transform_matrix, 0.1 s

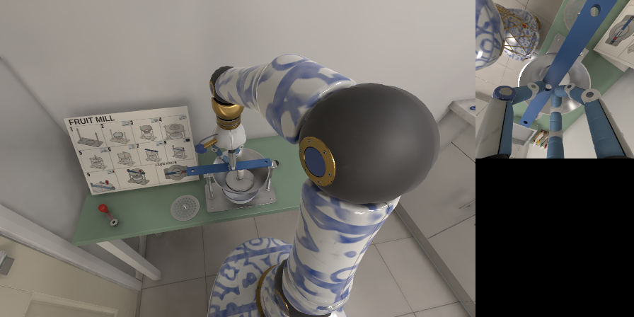R 415 83 1059, 1 1 -100, 100 -1 1, 10, tips 0 -26 145, 8 4 142, -2 4 144. Base. Head -11 50. Camera 15 136 1549, 63 -12 -77, -19 -98 0
matrix: 0.009 1.000 0.009 0.415 1.000 -0.009 0.007 0.083 0.007 0.008 -1.000 1.059; gripper: 0.010; thumb: 0.000 -0.026 0.145; index: 0.008 0.004 0.142; middle: -0.002 0.004 0.144
base: 0.000 0.000 0.000
head: -0.190 0.873

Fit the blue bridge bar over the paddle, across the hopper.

matrix: 0.010 1.000 0.001 0.405 1.000 -0.010 0.000 0.066 0.000 0.001 -1.000 1.040; gripper: 0.013; thumb: 0.000 -0.004 0.135; index: -0.013 -0.008 0.126; middle: 0.021 -0.012 0.122
